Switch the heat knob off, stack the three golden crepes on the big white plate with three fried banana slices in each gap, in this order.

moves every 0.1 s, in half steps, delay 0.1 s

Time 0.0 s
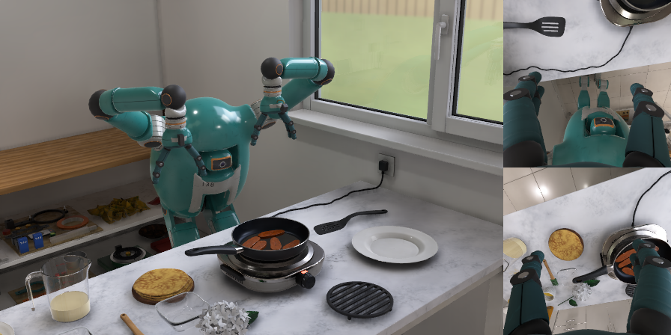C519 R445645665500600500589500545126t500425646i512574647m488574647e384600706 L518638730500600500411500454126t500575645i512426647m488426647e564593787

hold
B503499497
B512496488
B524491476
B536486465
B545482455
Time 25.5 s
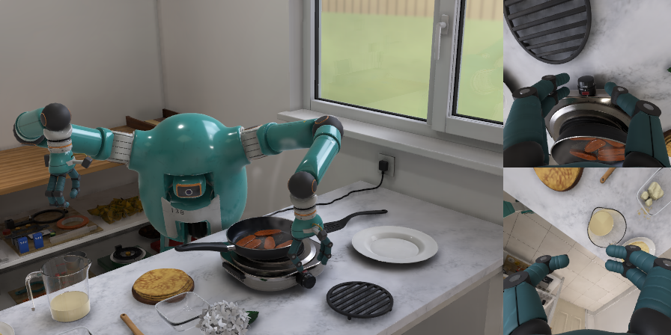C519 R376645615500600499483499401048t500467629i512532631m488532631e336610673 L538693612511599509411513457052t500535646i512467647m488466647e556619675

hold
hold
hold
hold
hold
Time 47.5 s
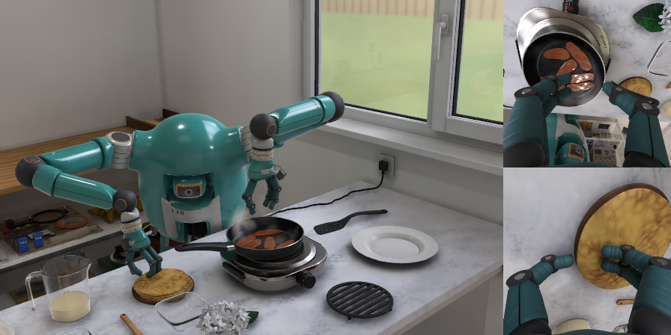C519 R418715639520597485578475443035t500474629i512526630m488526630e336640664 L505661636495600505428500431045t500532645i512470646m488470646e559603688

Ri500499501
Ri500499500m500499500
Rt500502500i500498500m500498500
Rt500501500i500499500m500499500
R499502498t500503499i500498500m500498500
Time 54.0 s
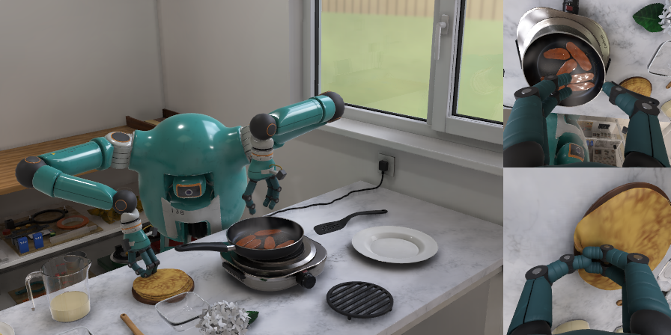C519 R418715638520597485578475443000t500497627i512503629m488503629e336640664 L505661636495600505428500431045t500532645i512470646m488470646e559603688

R504498499503500503500t500481504i500519502m500519502
R505500496508500510500t500472502i500524501m500527501
R504504494511500515500t500476502i500524501m500523501
R505508496511500515500m500514500
R504506499i500509500m500507500
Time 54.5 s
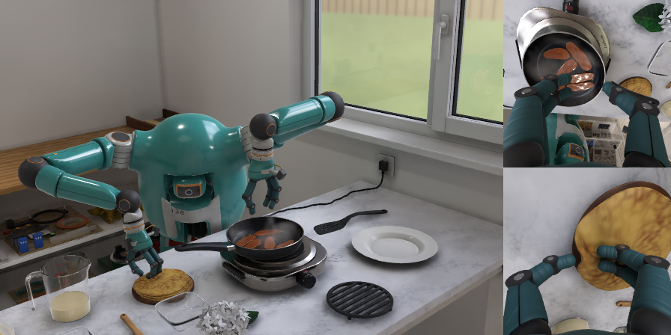C519 R419715638513599490580484442040t500470630i512526631m488528631e342640660 L505661636495600505428500431045t500532645i512470646m488470646e559603688

Ri500506500m500504500
R502502499m500504500
Rt500501499
Rt500501499
Rm500501501
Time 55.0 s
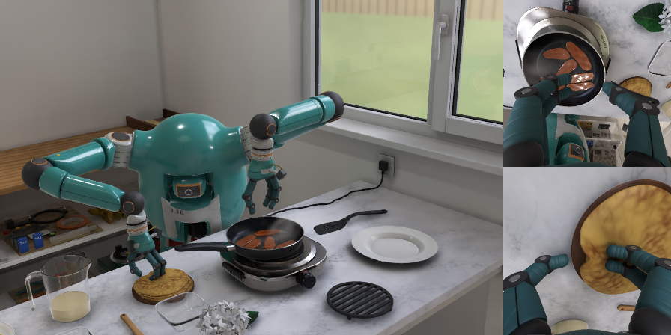C519 R419716638511599492580486442049t500466630i512533630m488533630e342640660 L505661636495600505428500431045t500532645i512470646m488470646e559603688

Rm500501501
hold
hold
Rm500500501
hold
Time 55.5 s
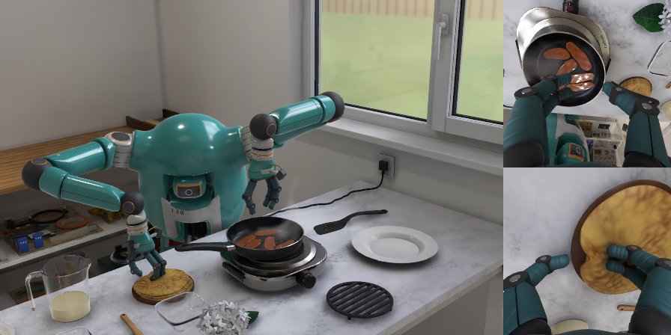C519 R419716638511599492580486442048t500467629i512533630m488533631e342640660 L505661636495600505428500431045t500532645i512470646m488470646e559603688

Ri500501501
hold
Ri500500501
hold
hold
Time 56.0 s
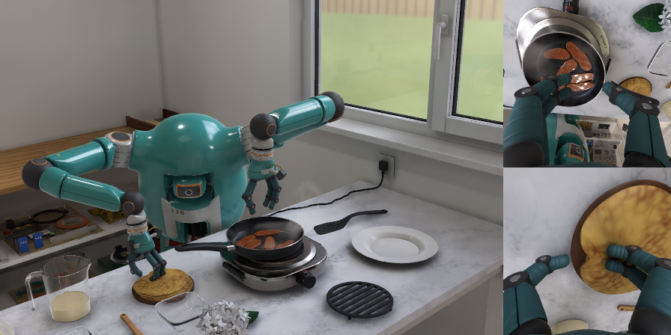C519 R419716638511599491580486442048t500467629i512533631m488532631e342640660 L505661636495600505428500431045t500532645i512470646m488470646e559603688

hold
hold
Rm500499500
hold
hold
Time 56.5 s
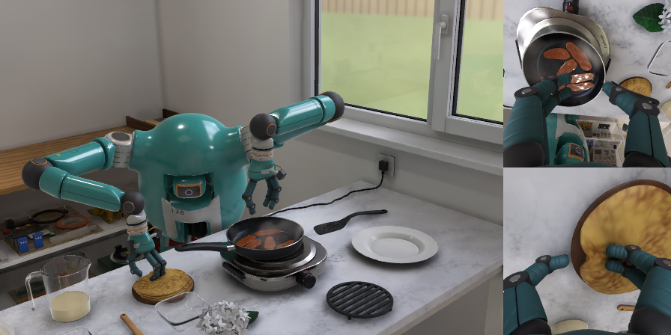C519 R419716638511599491580486442048t500467629i512532631m488532631e342640660 L505661636495600505428500431045t500532645i512470646m488470646e559603688

Rm500501500
Rm500501500
hold
hold
hold
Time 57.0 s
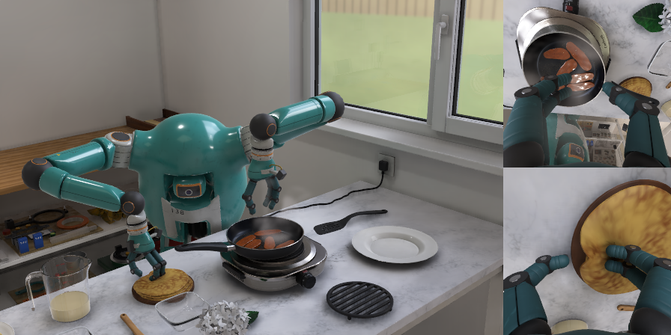C519 R419716638511599492580486442047t500467629i512532631m488532631e342640660 L505661636495600505428500431045t500532645i512470646m488470646e559603688

hold
hold
hold
Rm500501500
hold
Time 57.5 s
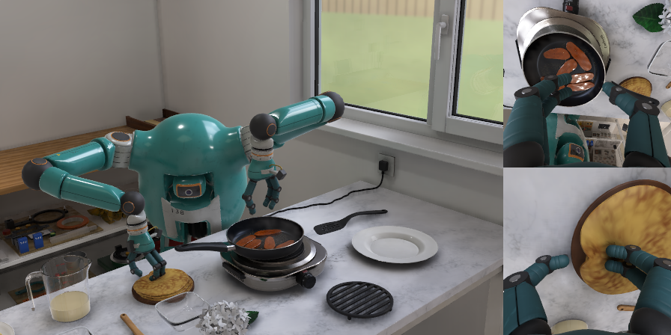C519 R419716638511599492580486442047t500467629i512532631m488532631e342640660 L505661636495600505428500431045t500532645i512470646m488470646e559603688

hold
hold
hold
hold
Ri500500499
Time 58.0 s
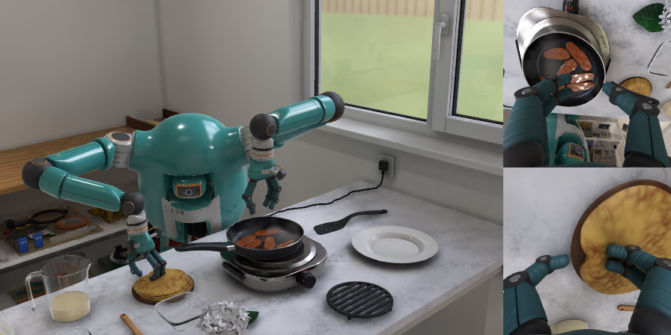C519 R419716638511599492580486442048t500467629i512532631m488532630e342640660 L505661636495600505428500431045t500532645i512470646m488470646e559603688

hold
hold
Ri500501500
Ri500501501
hold
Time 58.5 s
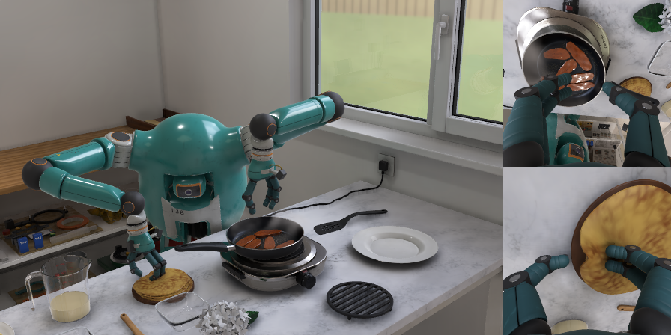C519 R419716638511599492580486442047t500467629i512532630m488532630e342640660 L505661636495600505428500431045t500532645i512470646m488470646e559603688

hold
Ri500501501
hold
hold
hold
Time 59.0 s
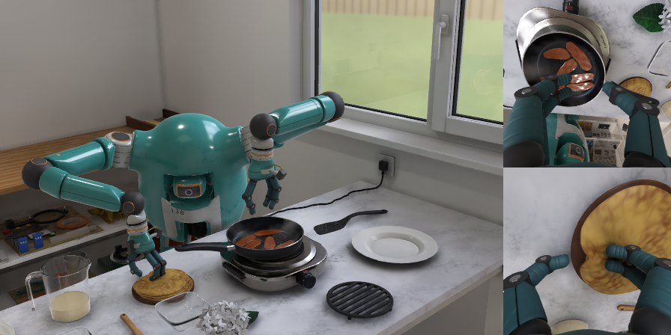C519 R419716638511599492580486442048t500467629i512532631m488532630e342640660 L505661636495600505428500431045t500532645i512470646m488470646e559603688

hold
Rm500501501
hold
hold
hold
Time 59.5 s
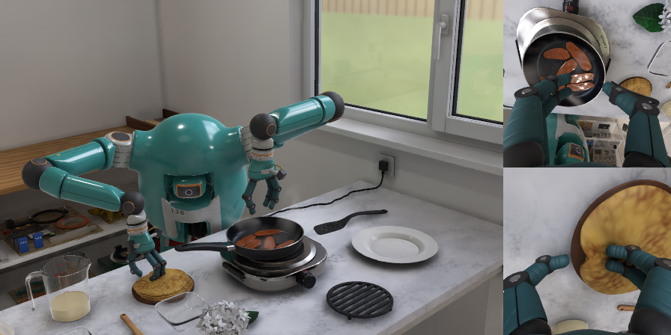C519 R419716638511599492580486442048t500467629i512532631m488532631e342640660 L505661636495600505428500431045t500532645i512470646m488470646e559603688

hold
hold
hold
Ri500500501
Rm500499500
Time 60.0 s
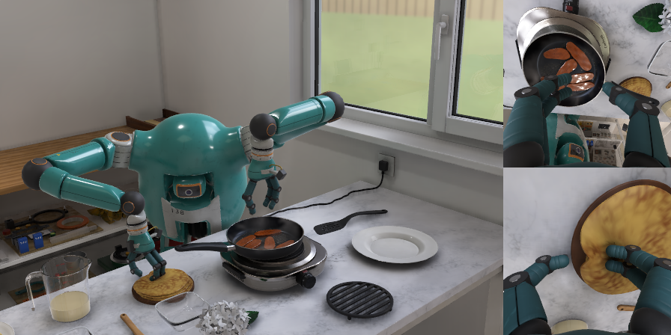C519 R419716638511599491580486442048t500467629i512532631m488532631e342640660 L505661636495600505428500431045t500532645i512470646m488470646e559603688

Rm500499500
hold
Ri500501500m500501500
Rm500501500
hold
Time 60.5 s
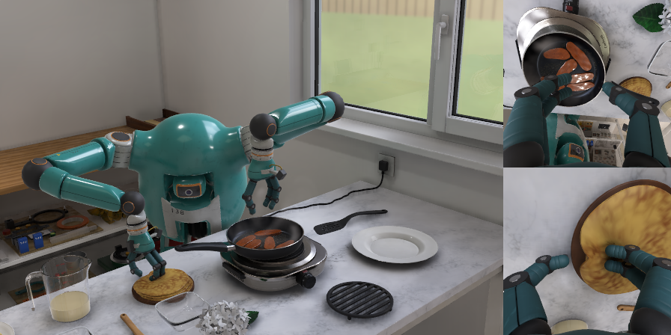C519 R419716638511599491580486442047t500467629i512532631m488531631e342640660 L505661636495600505428500431045t500532645i512470646m488470646e559603688

hold
hold
hold
hold
hold
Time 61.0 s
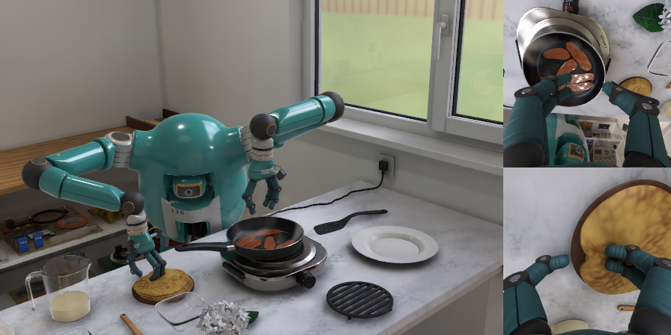C519 R419716638511599492580486442047t500467629i512532631m488532631e342640660 L505661636495600505428500431045t500532645i512470646m488470646e559603688

hold
Rm500501500
Ri500502500
hold
hold
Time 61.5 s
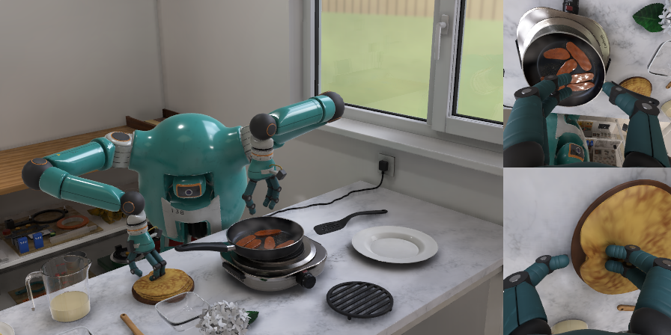C519 R419716638511599492580486442048t500467629i512532631m488532631e342640660 L505661636495600505428500431045t500532645i512470646m488470646e559603688

Ri500501500
hold
hold
hold
hold
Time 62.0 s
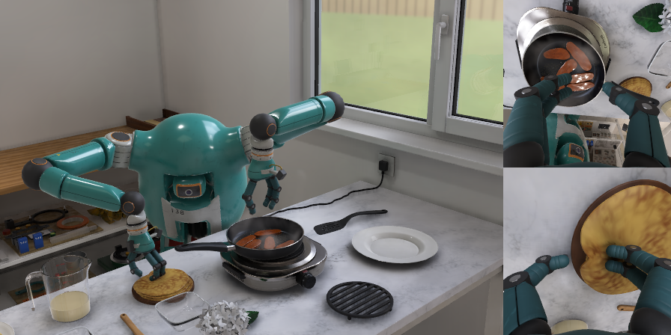C519 R419716638511599492580486442048t500467629i512532630m488532630e342640660 L505661636495600505428500431045t500532645i512470646m488470646e559603688

hold
hold
hold
Ri500500501
hold
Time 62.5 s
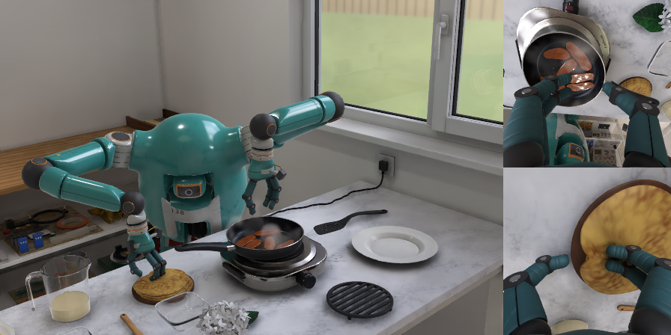C519 R419716638511599492580486442048t500467629i512532630m488532630e342640660 L505661636495600505428500431045t500532645i512470646m488470646e559603688

hold
hold
Ri500501500
hold
hold
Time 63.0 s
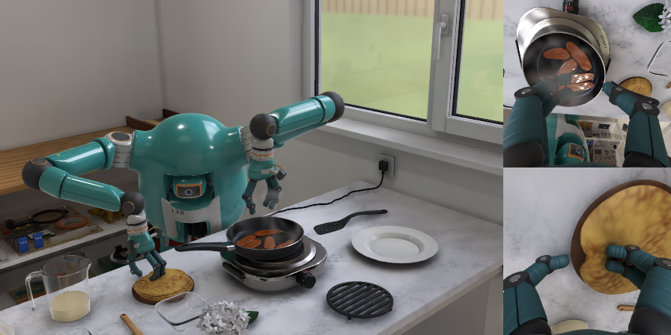C519 R419716638511599492580486442048t500467629i512532631m488532630e342640660 L505661636495600505428500431045t500532645i512470646m488470646e559603688

hold
hold
hold
hold
hold
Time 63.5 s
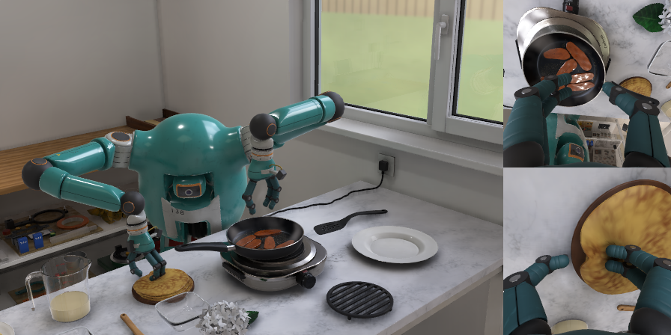C519 R419716638511599492580486442048t500467629i512532631m488532630e342640660 L505661636495600505428500431045t500532645i512470646m488470646e559603688

Rm500500501
hold
hold
R495500504
R488500508t500503500i500496500m500497500
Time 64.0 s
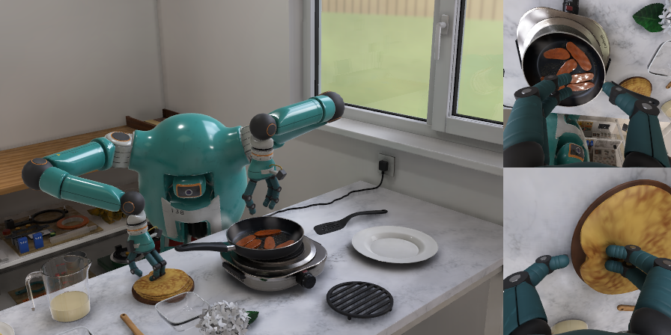C519 R419716638511599492580486442047t500467629i512532631m488532631e342640660 L505661636495600505428500431045t500532645i512470646m488470646e559603688

R488494508t500501501i500499500m500499500
R492488507t500503500i500497499m500497499
R497484505500506500500i500499500m500499499
R506484506500514500500t500504499i500498500m500498499
R513490508500524500500t500502500i500498500m500498500
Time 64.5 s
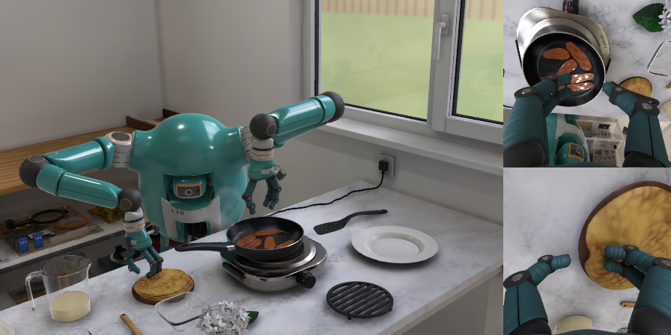C519 R417713640511599491578486439042t500470630i512530630m488530630e340638661 L505661636495600505428500431045t500532645i512470646m488470646e559603688

R516496510500532500500t500502500i500499500
R518500509500536500500t500503499i500497499m500497499
R518500509497534499500t500500499i500499500m500499500
R518500511497534499500t500499500e519498487
R518500509497532499500t500498501
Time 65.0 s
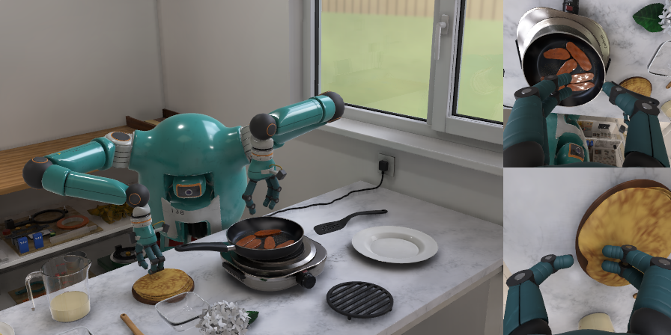C519 R422712642509599487557484419037t500473629i512527630m488527630e345639658 L505661636495600505428500431045t500532645i512470646m488470646e559603687

R511500507500520500500
hold
R500500500
hold
hold
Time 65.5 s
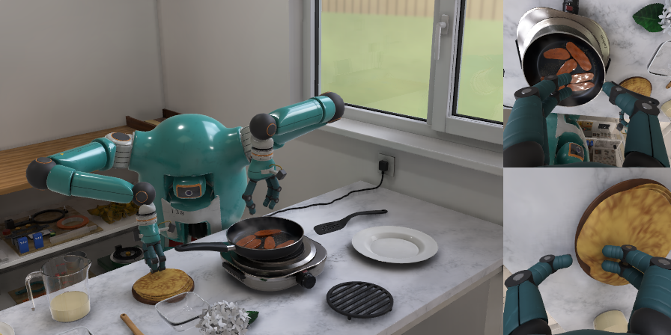C519 R424712643507599486546484413038t500472630i512527630m488527630e347639657 L505661636495600505428500431045t500532645i512470646m488470646e559603688

hold
hold
hold
hold
hold
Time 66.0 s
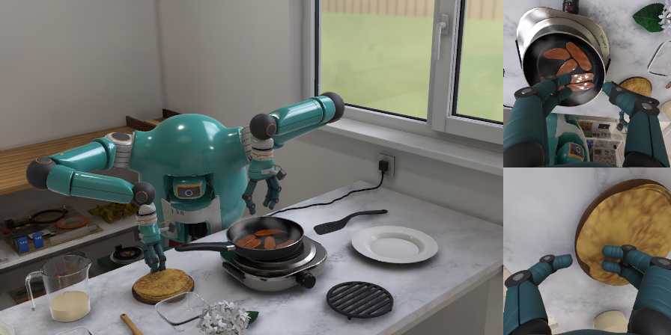C519 R424712643507599486546484413038t500472630i512527630m488527630e347639657 L505661636495600505428500431045t500532645i512470646m488470646e559603688

hold
hold
hold
hold
hold
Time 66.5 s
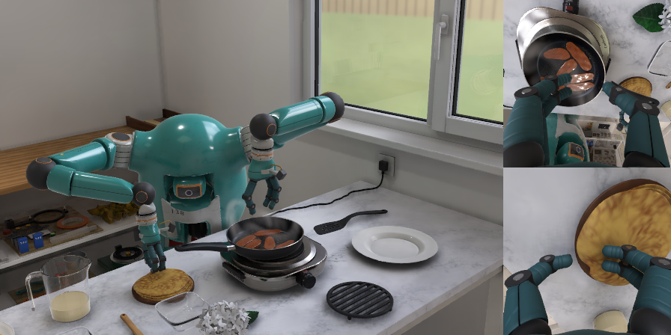C519 R424712643507599486546484413038t500472630i512527630m488527630e347639657 L505661636495600505428500431045t500532645i512470646m488470646e559603687

hold
hold
hold
hold
hold
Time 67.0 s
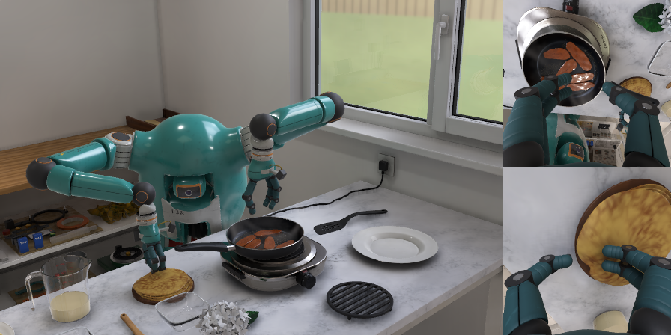C519 R424712643507599486546484413038t500472630i512527630m488527630e347639657 L505661636495600505428500431045t500532645i512470646m488470646e559603687

hold
hold
hold
hold
hold
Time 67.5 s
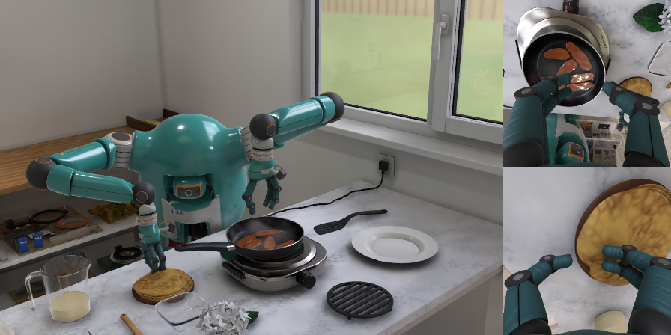C519 R424712643507599486546484413038t500472630i512527630m488527630e347639657 L505661636495600505428500431045t500532645i512470646m488470646e559603687

hold
hold
hold
hold
hold
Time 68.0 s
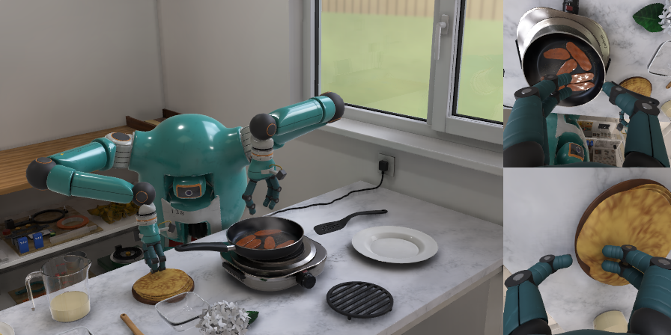C519 R424712643507599486546484413038t500472630i512527630m488527630e347639657 L505661636495600505428500431045t500532645i512470646m488470646e559603687

hold
hold
hold
hold
hold
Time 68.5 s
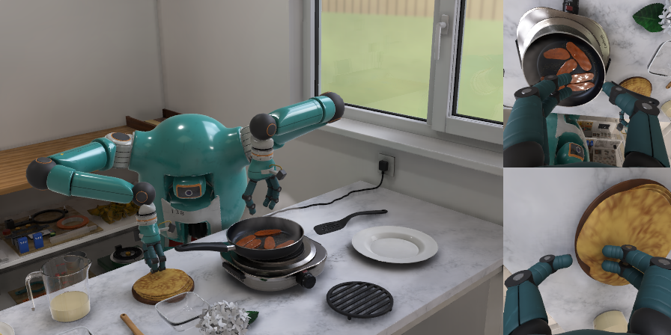C519 R424712643507599486546484413038t500472630i512527630m488527630e347639657 L505661636495600505428500431045t500532645i512470646m488470646e559603687

hold
R509506501
R515512501497500499500
R511516501
R504514501
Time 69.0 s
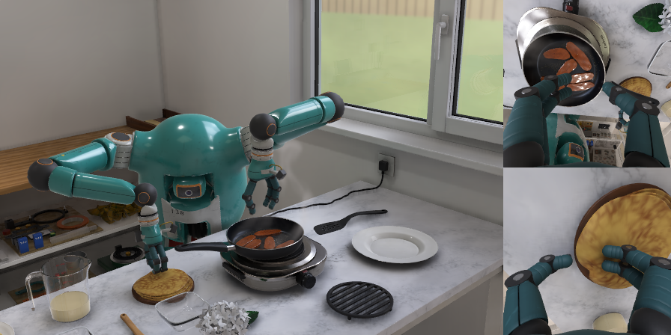C519 R425714643508599485546483413038t500472630i512527630m488527630e348640656 L505661636495600505428500431045t500532645i512470646m488470646e559603688

R502508499
R501504497t500502500i500498500m500498500
R501504497497500499500t500502499i500499500m500499500
R501502497t500503500i500497500m500497500
R501500496502500499500t500501500i500499500m500499500
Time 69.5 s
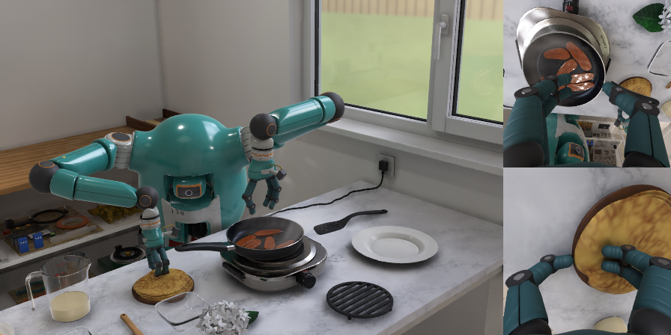C519 R426716643508598484546482413036t500473629i512526630m488526630e349642656 L505661636495600505428500431045t500532645i512470646m488470646e559603687

R503498495505500503500t500502499i500498499m500498499
R504498494508500504500t500503500i500496500m500496500
R504496494508500506500m500496501
R503496495508500504500t500503501i500496501m500496501
R501498496t500503501i500496501m500496501
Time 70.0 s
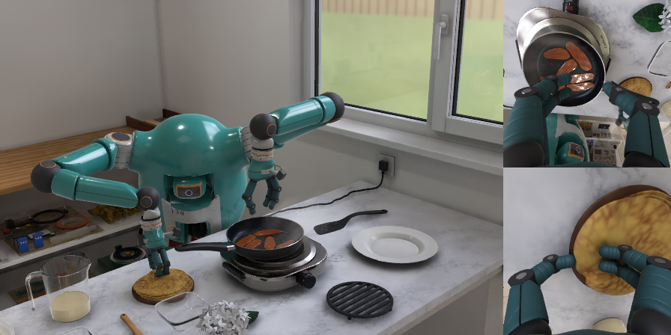C519 R427715642506599489547487412029t500476629i512522630m488522630e351641655 L505661636495600505428500431045t500532645i512470646m488470646e559603687

R501500496500500500500t500503500i500496500m500495500
R501500497496500499500t500507500i500495500m500495500
R501500497493500498500t500504499i500495500m500495500
R501500497494500496500i500495500m500495500
R500500500497500497500t500503500m500497500
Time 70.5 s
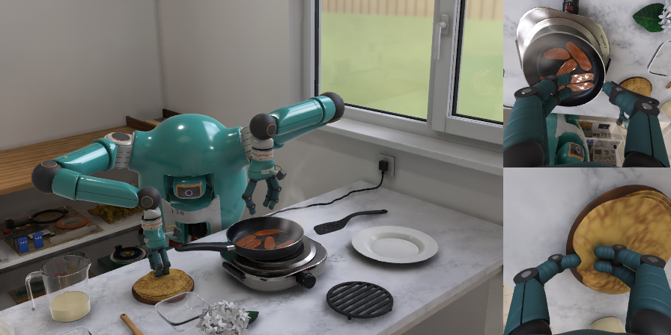C519 R427715641506599487547486413015t500483630i512516630m488515631e350641655 L505661636495600505428500431045t500532645i512470646m488470646e559603687

hold
R500500500t500499500
Rt500501498i500498499m500497499
Rt500503497i500496498m500495498
Rt500505497i500496498
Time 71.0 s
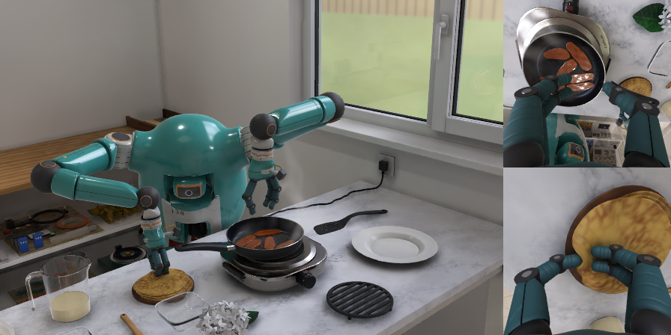C519 R427715641507599486547484413011t500484629i512513630m488512630e350641655 L505661636495600505428500431045t500532645i512470646m488470646e559603688

Rt500504499i500496499m500496499
hold
Rt500502500i500498500m500498500
Rt500502500i500498500m500498500
Rt500503500i500497500m500498500
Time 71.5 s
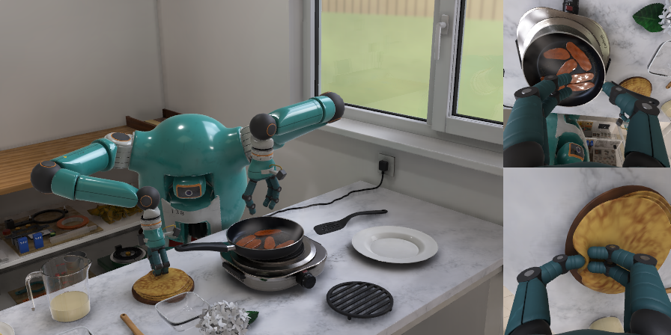C519 R427715641507599486547484413002t500489627i512508629m488507629e350641655 L505661636495600505428500431045t500532645i512470646m488470646e559603688

Rm500497500
Rt500503499i500497499m500497499
Rt500503499i500497499m500497499
Ri500497499m500497499
Rt500503499
